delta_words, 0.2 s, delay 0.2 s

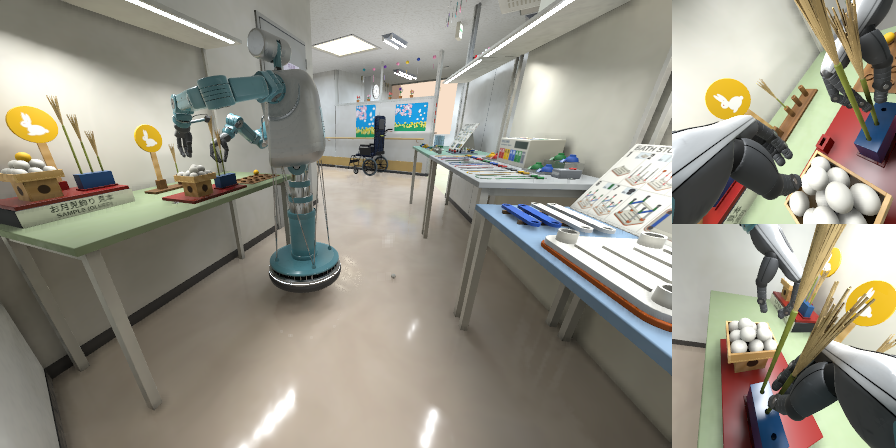R -588 140 1278, 18 94 -29, -91 4 -42, 8, tips 15 32 124, 21 54 126, 4 57 124. L -673 99 1143, 0 100 0, 77 0 -64, 24, tips 15 -28 124, 21 -66 125, 4 -66 125. Base. Camera 1036, -1 37 93, 100 1 0

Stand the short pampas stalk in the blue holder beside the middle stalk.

R right 4 up 2 away 3 tipnear 7 tipright 1 open 16t500495501i500513499m500509501 L right 0 open 1t500500500i500500500m500499500 B500500500
